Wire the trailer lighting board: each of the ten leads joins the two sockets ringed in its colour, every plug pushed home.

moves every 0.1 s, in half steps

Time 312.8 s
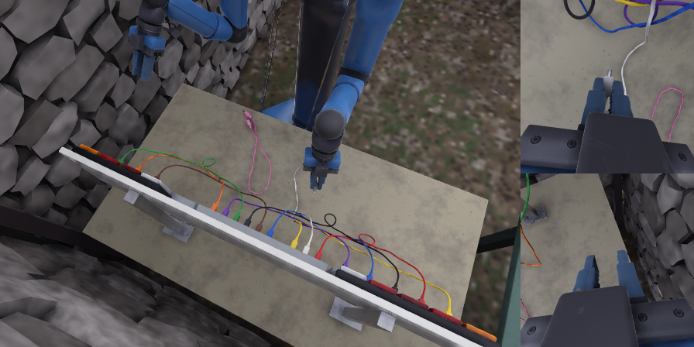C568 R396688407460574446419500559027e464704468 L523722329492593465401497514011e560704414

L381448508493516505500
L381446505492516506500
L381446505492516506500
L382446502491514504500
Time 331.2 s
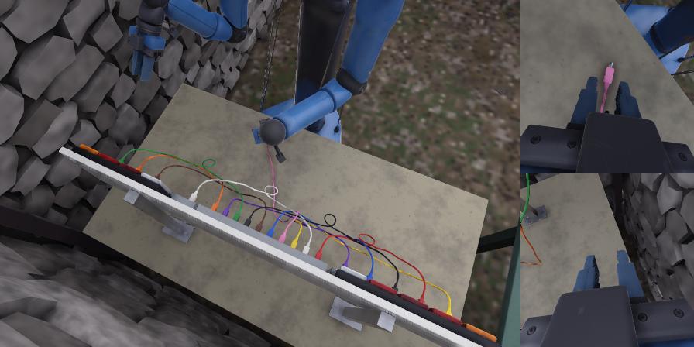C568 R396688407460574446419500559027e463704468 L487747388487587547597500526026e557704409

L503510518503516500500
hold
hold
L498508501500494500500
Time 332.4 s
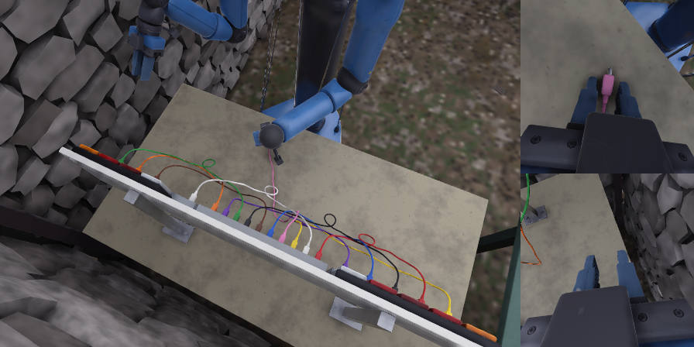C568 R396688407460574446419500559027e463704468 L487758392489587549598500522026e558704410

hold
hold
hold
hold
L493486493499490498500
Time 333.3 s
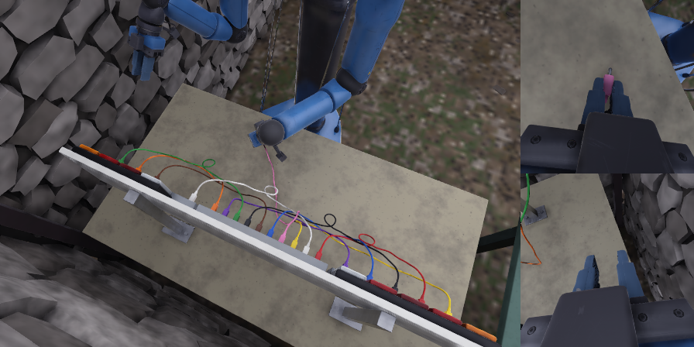C568 R396688407460574446419500559027e464704468 L481747385478588542587498549011e557704409

L448424444497434495500
L444426441497432495500
L443430440495432496500
L442432438496432498500
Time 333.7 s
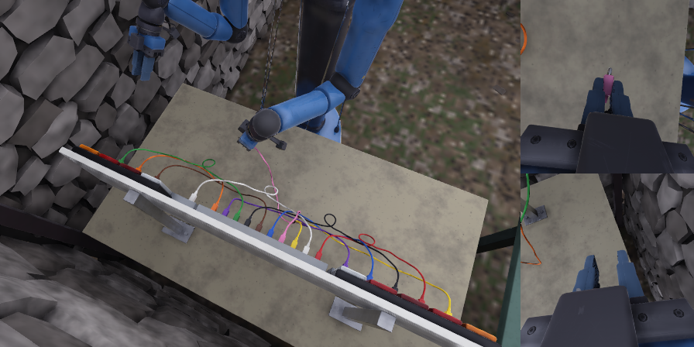C568 R396688407460574446419500559027e464704468 L469731372464590524552498585011e551704404

L442434438497432500500
L442436438498432501500
L443438437498432501500
L445440436498432501500
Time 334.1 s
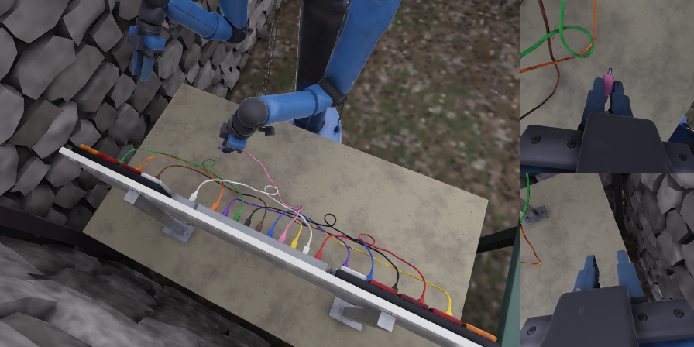C568 R396688407460574446419500559027e464704468 L457717358457590502503500600011e540702397

L445440439498432501500
L445440439497430502500
L447442439498432504500
L449446438496432505500
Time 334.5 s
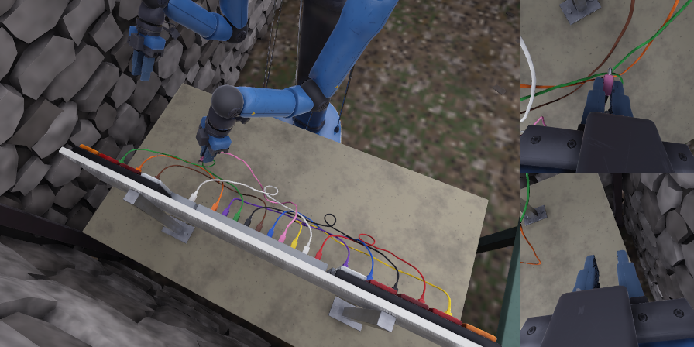C568 R396688407460574446419500559027e464704468 L444704345461590479453500588011e525696390

L449450438496432505500
L452458439496434505500
L457470439496440505500
L467486450498456504500
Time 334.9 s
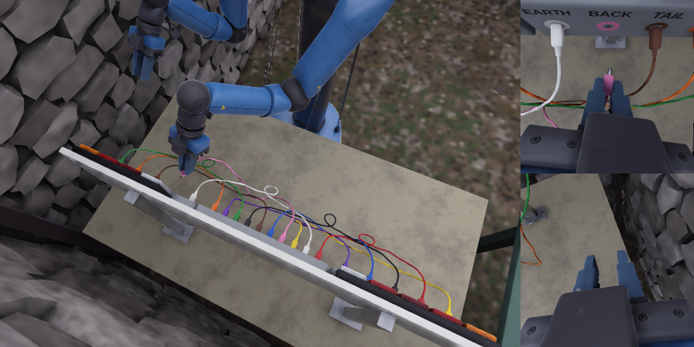C568 R396688407460574446419500559027e464704468 L435696332472588462419500559012e509686385

L479500463498474501500
L491504480498488501500
hold
hold
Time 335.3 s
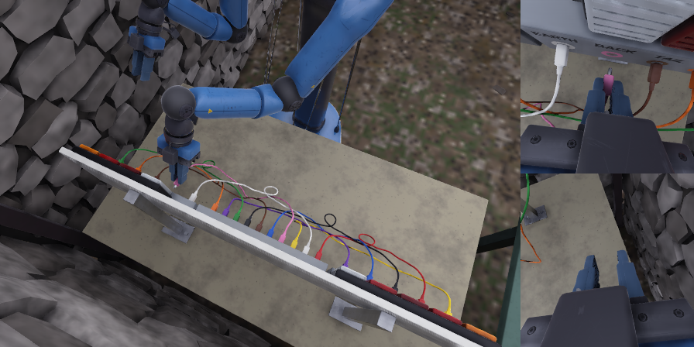C568 R396688407460574446419500559027e464704468 L431695326478587456410500544012e506683383

hold
hold
hold
hold
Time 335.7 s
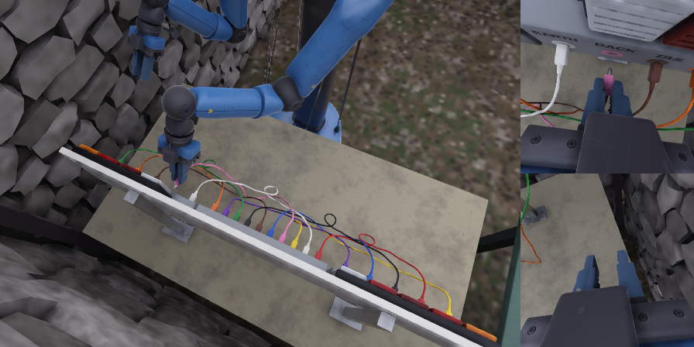C568 R396688407460574446419500559027e464704468 L431695326478587456410500544012e506683383

L497498492502500499500
L494498485503500498500
L493500483
L494500485
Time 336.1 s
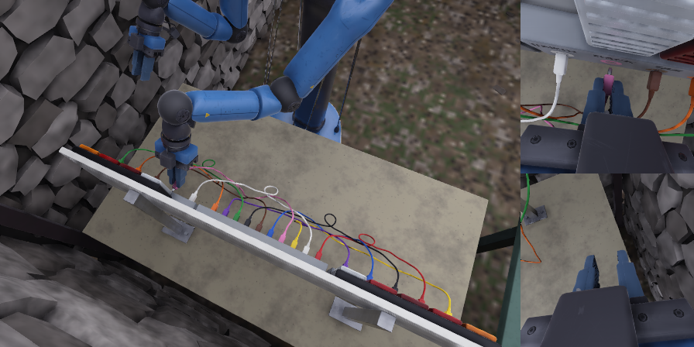C568 R396688407460574446419500559027e464704468 L430695323479588458410500544012e504681381

L492498486
L494498487
L494498487
L492500481498500501500
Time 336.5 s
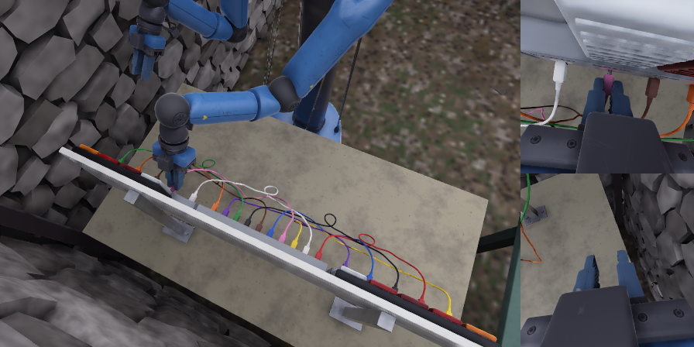C568 R396688408460574446419500559027e464704468 L429695321479588458410500544011e503679380

L489502478497500502500
L489504478
L489504478495500503500
L485504472
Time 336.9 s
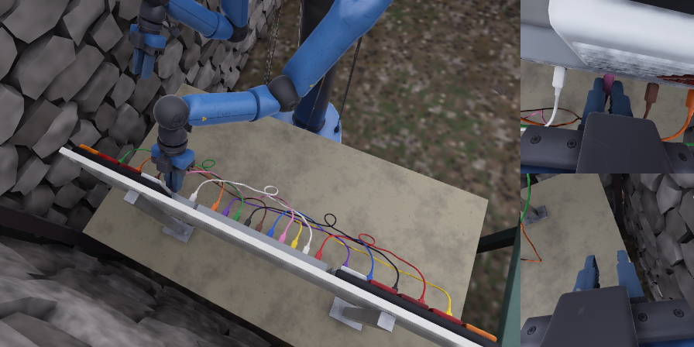C568 R396688408460574446419500559027e464704469 L428695320479588457410500544011e503679379

hold
hold
hold
L490502482497502502500
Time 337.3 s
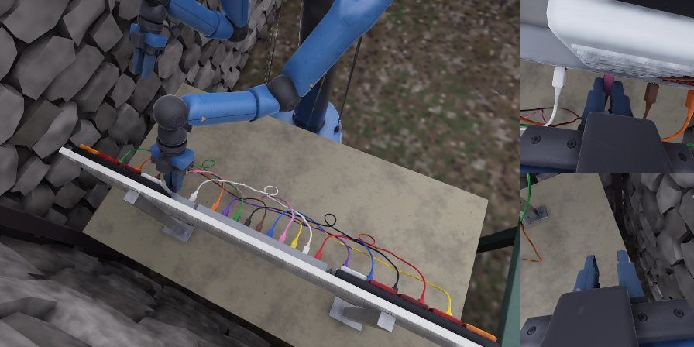C568 R396688408460574446419500559027e464704469 L428695320480588457410500544011e502678379

L497500492498502501500
L499500498
L501500502500500500500
L499500498
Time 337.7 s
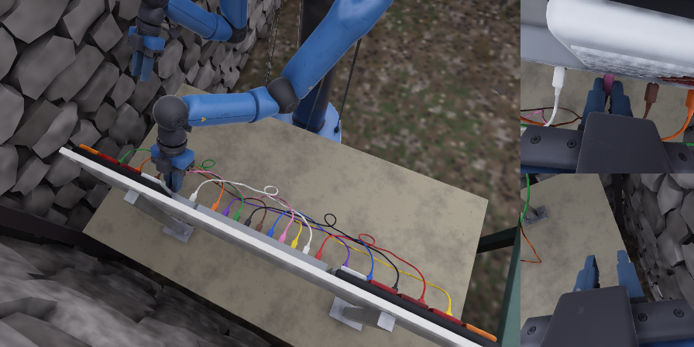C568 R396688407460574446419500559027e463704468 L428695320480588458410500544011e503679379

L498500497500500500510
L497500495498500501508
hold
hold
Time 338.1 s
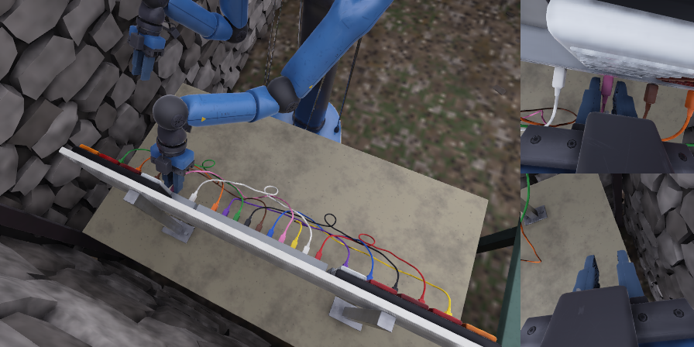C568 R396688407460574446419500559027e463704468 L428695319479588457410500544019e502679379

hold
hold
L502496503
L505482507
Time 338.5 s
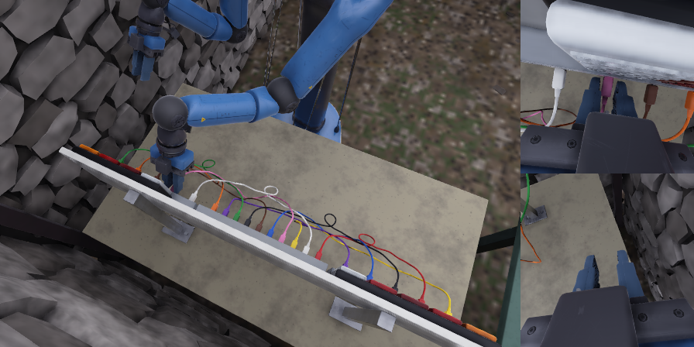C568 R396688407460574446419500559027e463704468 L428694319479588457410500544019e502679379

L508468514500500500540
L516458537500500500540
L529458558500500500540
L540484577500500500540
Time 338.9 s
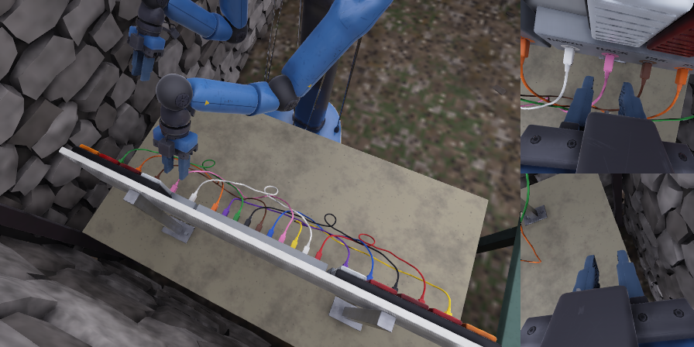C568 R396688407460574446419500559027e464704468 L432686329479588457410500544042e503680382

L543512585502500499535
L534522566
L522516541
L509508520
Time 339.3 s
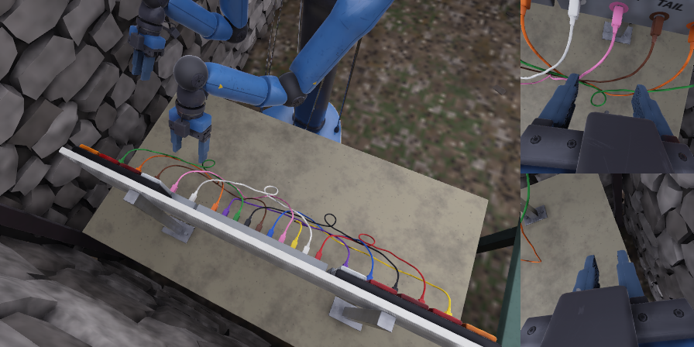C568 R396688407460574446419500559027e464704468 L439690342479588457410500544070e509687390

hold
L500502500
hold
hold
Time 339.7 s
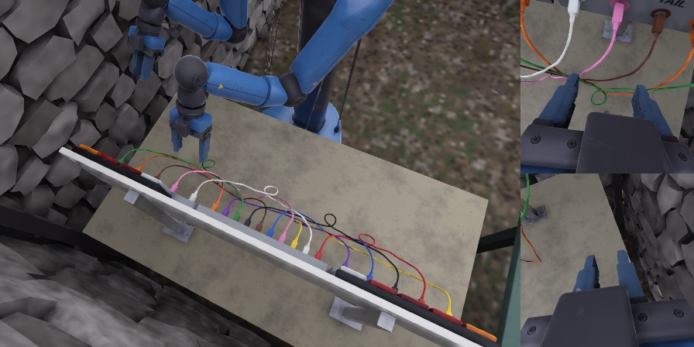C568 R396688407460574446419500559027e463704468 L439690342479588458410500544070e509688390

hold
hold
hold
hold
